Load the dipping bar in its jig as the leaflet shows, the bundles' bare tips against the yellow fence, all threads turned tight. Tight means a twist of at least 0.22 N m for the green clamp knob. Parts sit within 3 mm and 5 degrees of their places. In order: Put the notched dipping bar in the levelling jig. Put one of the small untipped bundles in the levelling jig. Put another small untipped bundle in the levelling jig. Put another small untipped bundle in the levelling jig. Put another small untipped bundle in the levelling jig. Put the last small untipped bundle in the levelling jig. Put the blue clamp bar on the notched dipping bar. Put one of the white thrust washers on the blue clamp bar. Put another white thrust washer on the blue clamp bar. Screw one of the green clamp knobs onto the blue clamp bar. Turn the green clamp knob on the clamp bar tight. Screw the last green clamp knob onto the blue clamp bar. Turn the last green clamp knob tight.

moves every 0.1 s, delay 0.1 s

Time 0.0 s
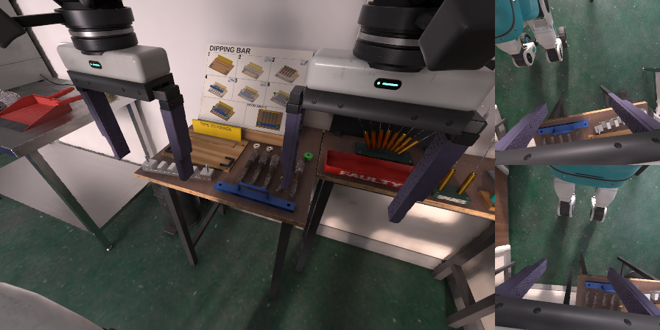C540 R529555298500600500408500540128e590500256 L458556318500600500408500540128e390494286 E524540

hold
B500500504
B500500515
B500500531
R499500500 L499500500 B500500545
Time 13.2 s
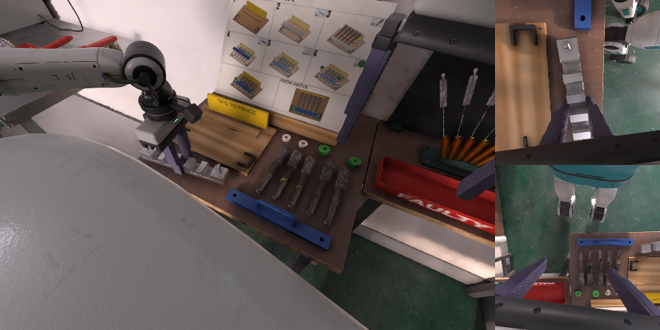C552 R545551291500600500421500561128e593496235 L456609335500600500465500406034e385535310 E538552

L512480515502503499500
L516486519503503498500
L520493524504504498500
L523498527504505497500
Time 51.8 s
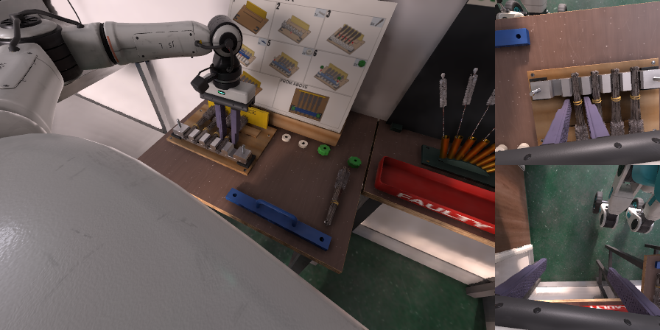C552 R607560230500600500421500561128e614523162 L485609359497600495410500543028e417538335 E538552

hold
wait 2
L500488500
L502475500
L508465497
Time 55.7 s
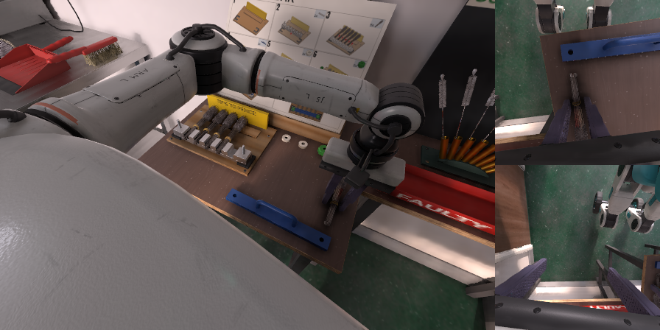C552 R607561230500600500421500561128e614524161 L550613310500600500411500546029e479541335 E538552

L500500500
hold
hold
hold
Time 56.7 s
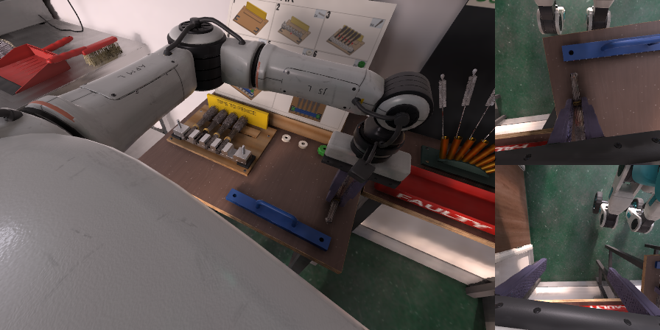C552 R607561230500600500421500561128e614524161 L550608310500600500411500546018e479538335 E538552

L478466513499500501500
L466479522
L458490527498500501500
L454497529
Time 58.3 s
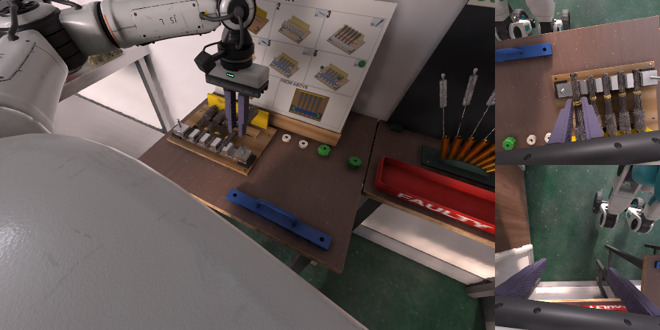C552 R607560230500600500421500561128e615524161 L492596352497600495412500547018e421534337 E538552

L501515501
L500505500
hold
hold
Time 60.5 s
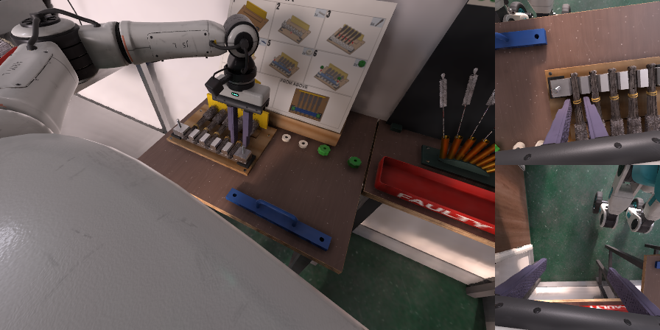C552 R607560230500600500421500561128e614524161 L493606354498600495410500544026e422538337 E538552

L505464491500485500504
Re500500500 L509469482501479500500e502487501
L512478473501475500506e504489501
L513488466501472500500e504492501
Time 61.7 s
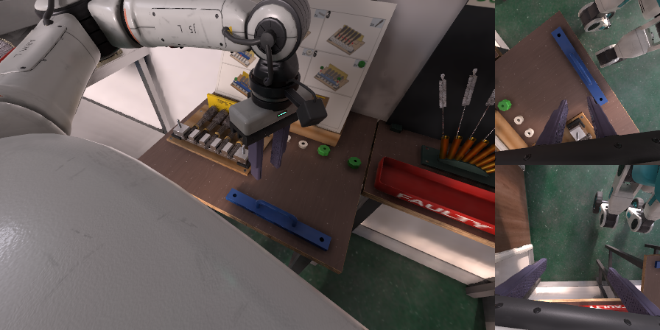C552 R607560230500600500421500561128e615523162 L509590315501600500422501438044e436529340 E538552

L513508464500472501500
L510513474500479500500
L506516485499487500500
L502510493499494500500
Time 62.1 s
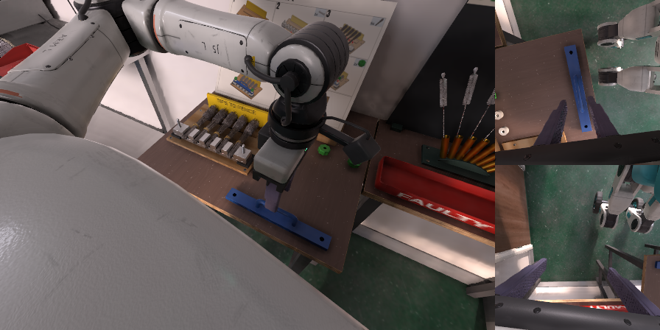C552 R607560230500600500421500561128e614523162 L514594301500600501448501414044e450528341 E538552

L500503498
hold
hold
L500507500
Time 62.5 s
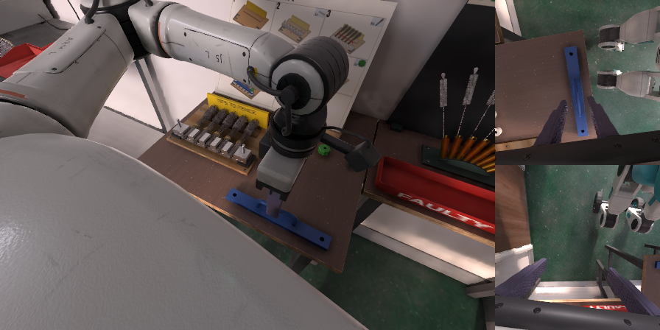C552 R607560230500600500421500561128e615523162 L514596300500600500451500413044e451529341 E538552

L500514500
L500517501
L500518500
L500515500
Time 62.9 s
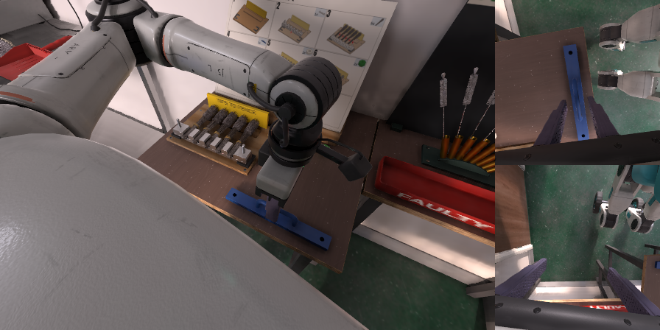C552 R607560230500600500421500561128e615523162 L514601301500600500451500413044e451532341 E538552

L500511500
L500506500
hold
hold
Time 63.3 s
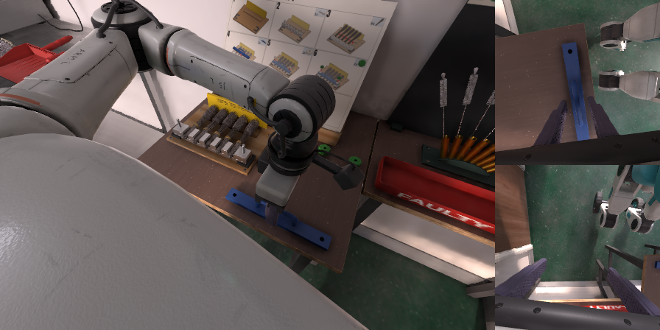C552 R607560230500600500421500561128e615523162 L514606300500600500451500413044e451535342 E538552

L500500500500500500460
L500500500500500500460
L500500500500500500460
hold
L500500500500500500460
L500500500500500500479
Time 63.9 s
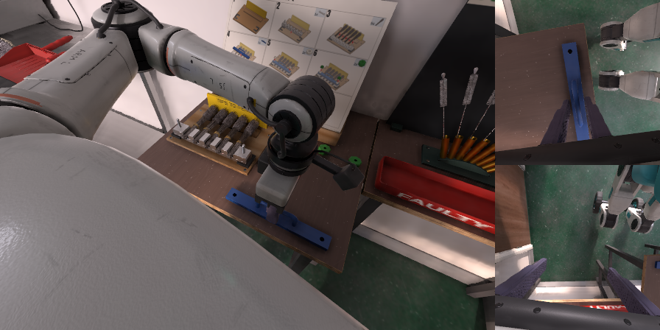C552 R607560230500600500421500561128e615523162 L514606300500600500451500413020e451535342 E538552

hold
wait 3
L500488500
L500475500
L499462502
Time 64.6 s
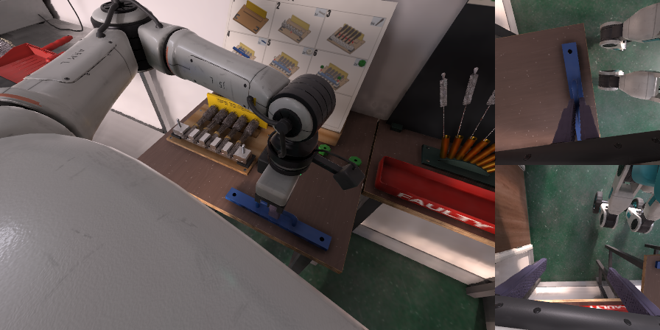C552 R607560230500600500421500561128e615523162 L514604300500600500451500413009e451534341 E538552

L497455505e493476499
L491459512e484477498
L483470521
L475483532500499500500
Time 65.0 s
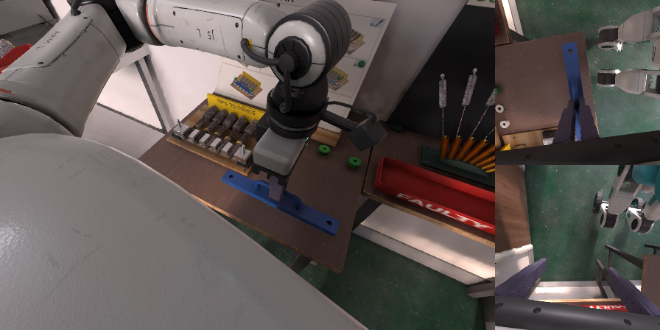C552 R607561230500600500421500561128e614524162 L512587303500600500451500413009e447525341 E538552

L471493539
L468498542
L468499542
L467500542
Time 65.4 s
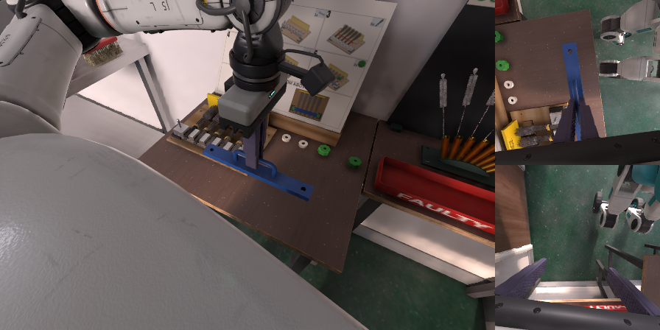C552 R607561230500600500421500561128e615524161 L500582319501600500452500412009e428527338 E538552

L467500543501499501500
L467500543
L468500542
L468502541
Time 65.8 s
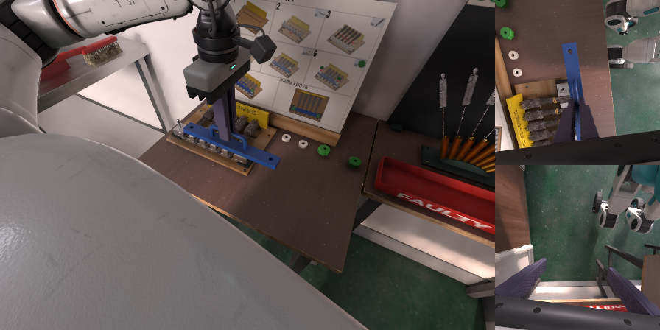C552 R607561230500600500421500561128e615524161 L485582337501600500452500412009e411530332 E538552

L470505539
L478510529
L488514516
L496509507
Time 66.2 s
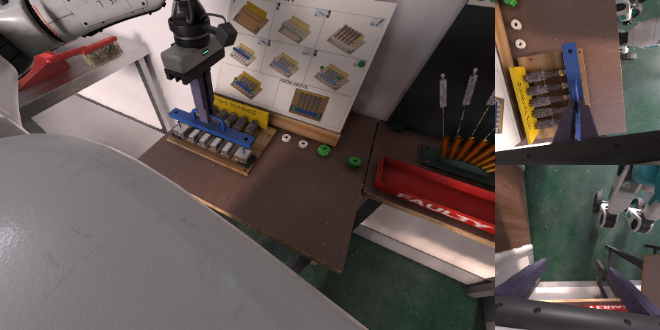C552 R607561230500600500421500561128e615524161 L473585353500600500452500412009e404532328 E538552

L499503502
L500500500500499500500
Le500496499
hold
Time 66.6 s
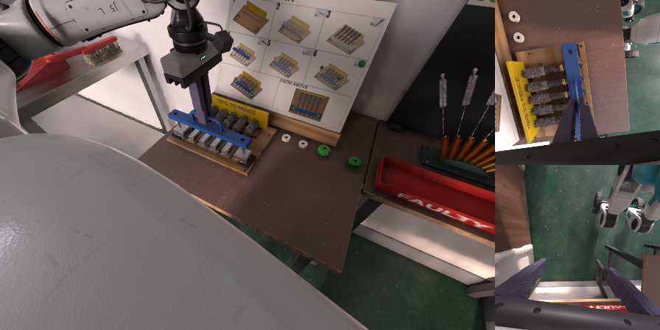C552 R607561230500600500421500561128e615524162 L471587355500600500453500412009e403533327 E538552

hold
hold
L500500500
L500502500
L500504499501500500500
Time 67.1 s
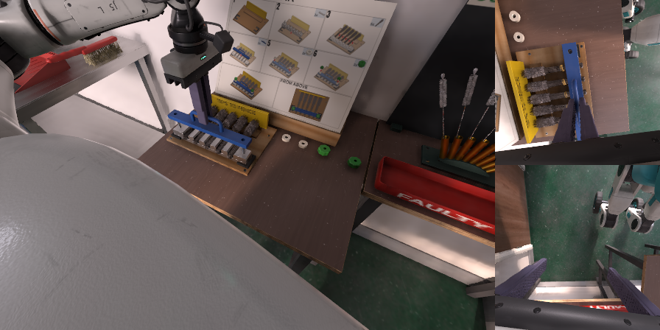C552 R607561230500600500421500561128e615524162 L471588355500600500453500412009e403532327 E538552

L500505499
L500505500
L501505500
L500505500
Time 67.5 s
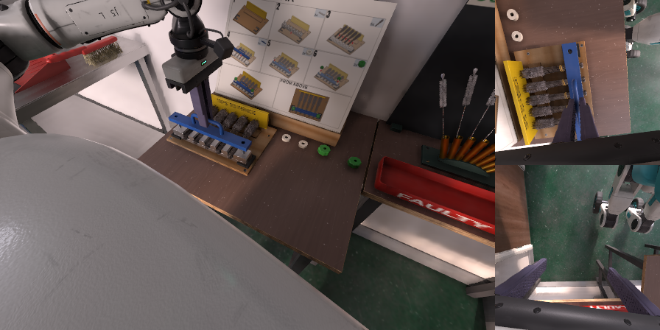C552 R607561230500600500421500561128e615524162 L471590355500600501453501412009e402532327 E538552

L500505500
L500505500
L500505500
L500505500
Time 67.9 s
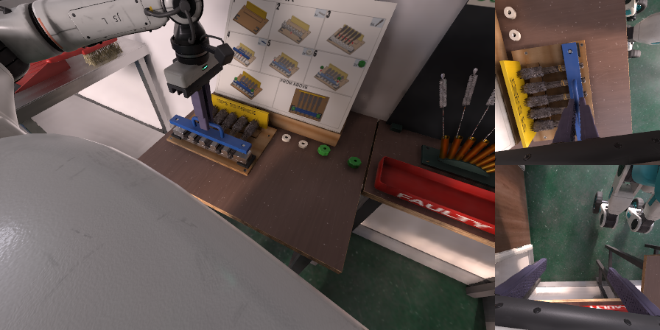C552 R607561230500600500421500561128e615524161 L471592355500600501453501412009e402533327 E538552

L500505500
L500505500
L500505500
L500505500
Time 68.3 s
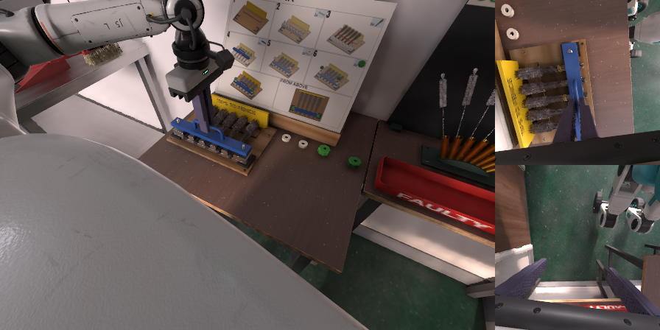C552 R607561230500600500421500561128e615524162 L471595355500600501453501412009e402533326 E538552

L500505500
L500505500
hold
hold
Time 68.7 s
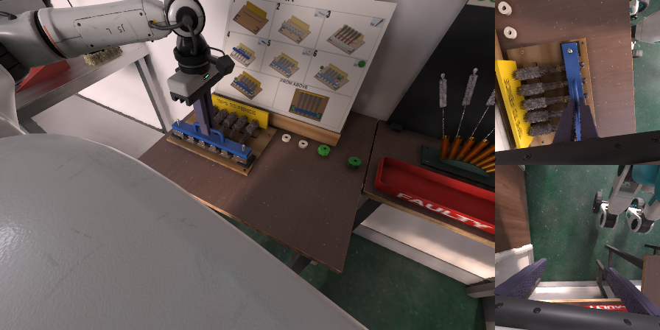C552 R607561230500600500421500561128e615524162 L471597355500600501453501412009e402534326 E538552

L500501500500500500521
hold
hold
hold
L500498500
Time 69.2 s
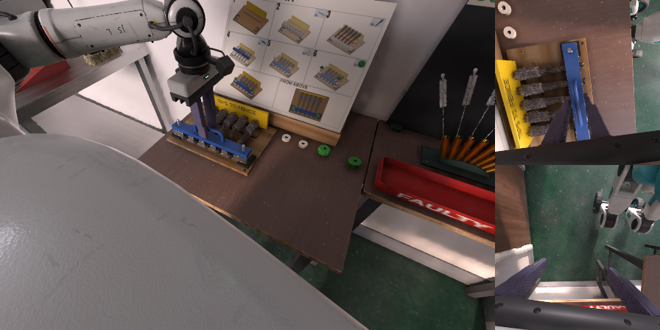C552 R607561230500600500421500561128e615524162 L471597355500600501453501412030e402534326 E538552

L501489499
L503478500500501500500
L511470500500506500500
L520468501500512500503
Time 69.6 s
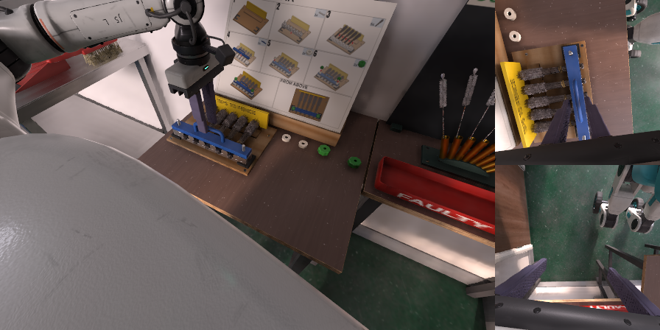C552 R607561230500600500421500561128e615524162 L473591355500600501452501412030e402533327 E538552

L532475502500518500500
L542485502500522500504
L548493502500524500500e543491519
L551498503500525500500
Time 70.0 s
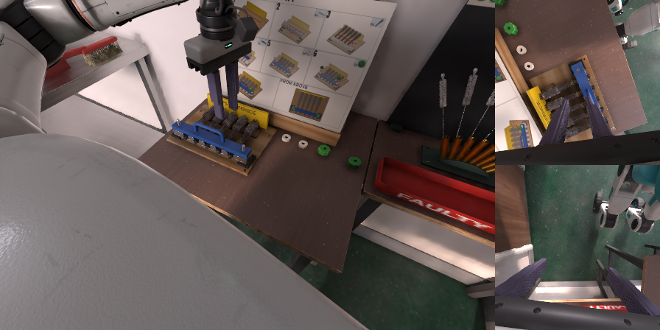C552 R607561230500600500421500561128e615524162 L488581356501600500429501430034e414530334 E538552

L552500503500525500500
L552501503500525500503
L551500502501525499500
L551501502501525499500
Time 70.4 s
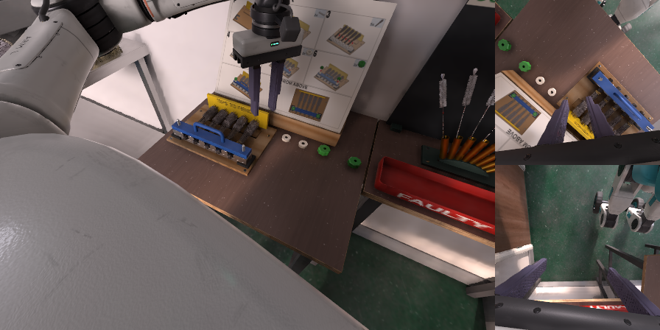C552 R607561230500600500421500561128e614524162 L511581357500600500408500462037e436528340 E538552

L551503503501525499500
L549506503501524499503
L541516503500523500500
L531527502500522500500
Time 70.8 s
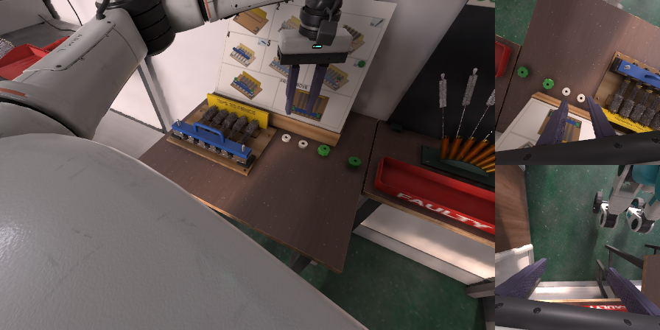C552 R607561230500600500421500561128e614524162 L532583358500600500400500498040e457527341 E538552

L519538502501522499500
L509542502501521499500
L503537501501516499500
L501527500501509499503
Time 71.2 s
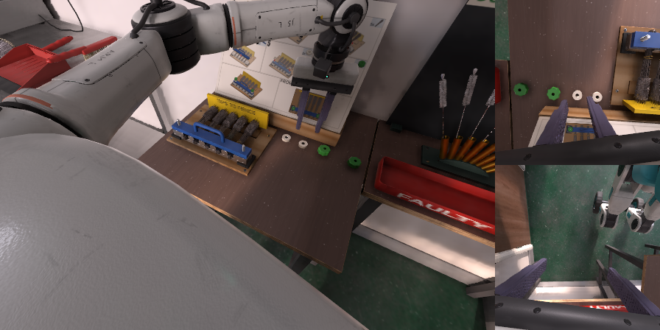C552 R607561230500600500421500561128e615524161 L539599358500600499405500530040e467534339 E538552

L499513500500504499500
L499504500500501500500
hold
hold
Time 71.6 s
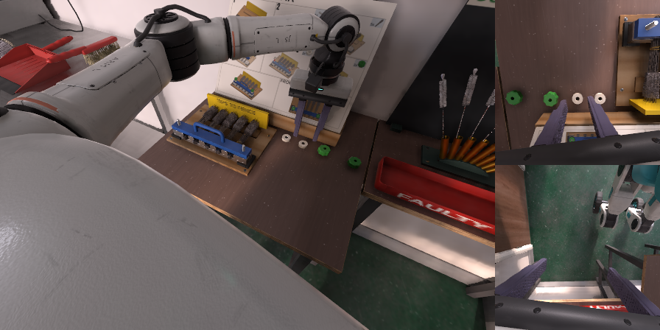C552 R607561230500600500421500561128e615524161 L539604358500600500407500536043e467537339 E538552

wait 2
L500510500
L501519500
L500521500
L500517500
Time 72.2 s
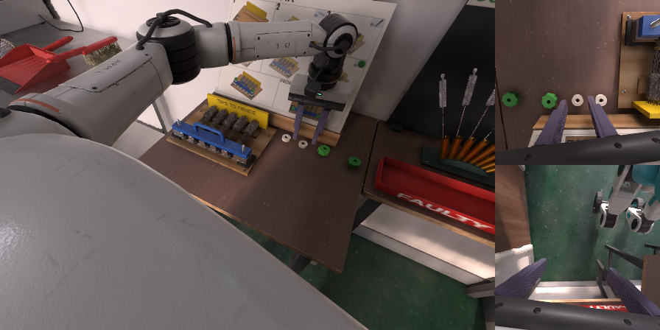C552 R607561230500600500421500561128e615524161 L540608358500600500406500535043e467539339 E538552

L500510500
hold
L500501500
L500500500500500500460
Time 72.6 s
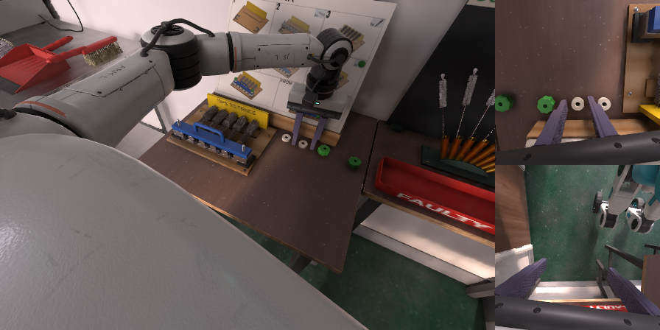C552 R607561230500600500421500561128e615524162 L540613358500600500407500535043e467541339 E538552

L500500500500500500460
L500500500500500500460
hold
hold
L500500500500500500475
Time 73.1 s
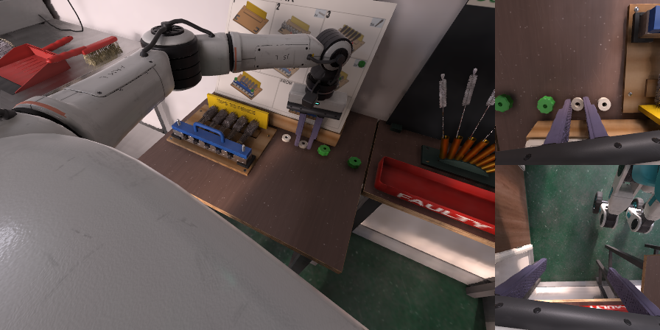C552 R607561230500600500421500561128e615524162 L540613358500600500407500535025e467541339 E538552

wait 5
L500487500
L500473500500499500500
L499459500500498500500
L496452500500497501500
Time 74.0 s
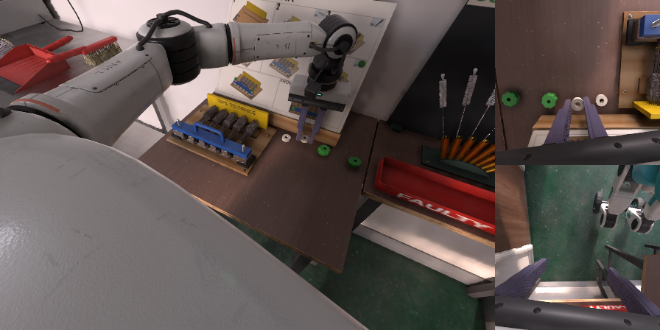C552 R607561230500600500421500561128e615524162 L540605358500600500406500535024e467539339 E538552

L486453502500497501500
L474461503500497500500
L459477504499496500500e460487505
L450490505499496500500e451493504
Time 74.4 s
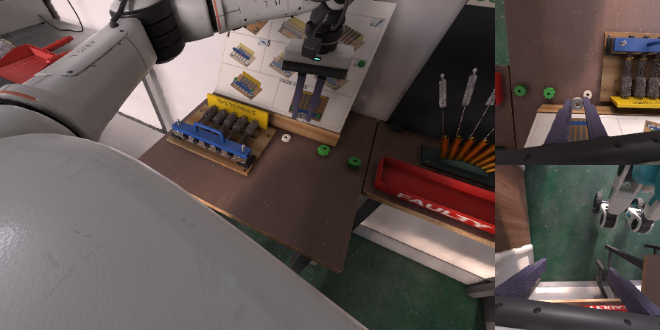C552 R607561230500600500421500561128e614524162 L531587359501600501405500530024e461530340 E538552

L445498506499496501500e448501501
L444500506499496501500
L444501505499496501500
L445500505499497501500
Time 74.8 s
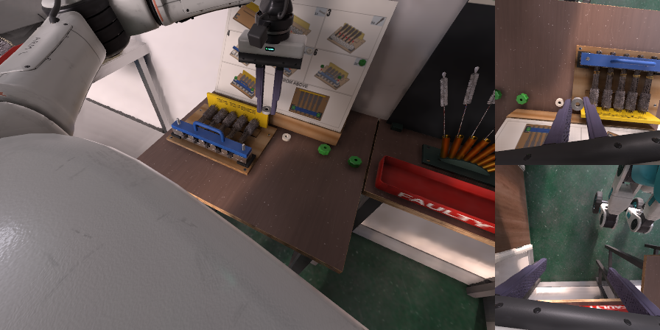C552 R607560230500600500421500561128e615523162 L507585362501600500403500524024e439529341 E538552

L445501506500497501500
L445501506500496501500
L445500506499496501500
L446500505499496501500
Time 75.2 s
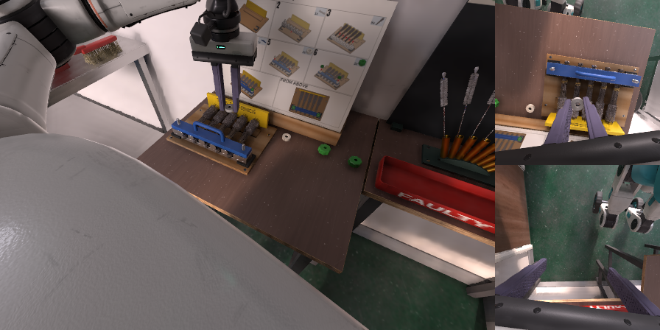C552 R607560230500600500421500561128e615523162 L483585364500600501402500519024e418530335 E538552

L446500505500496501500
L445501506500496501500
L447507506500496500500
L454514505500496500500
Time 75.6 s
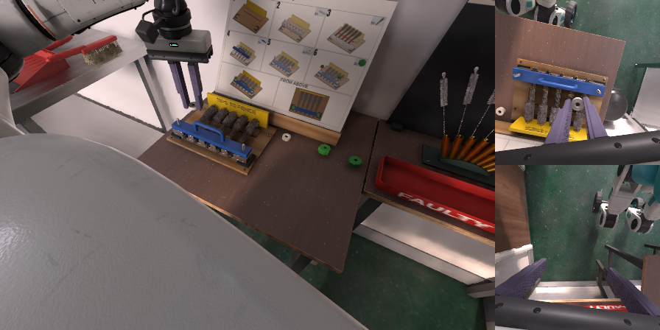C552 R607560230500600500421500561128e615523162 L459585367500600500401500513024e401532326 E538552

L469520503
L485521502500499501500
L496513501
L499505500
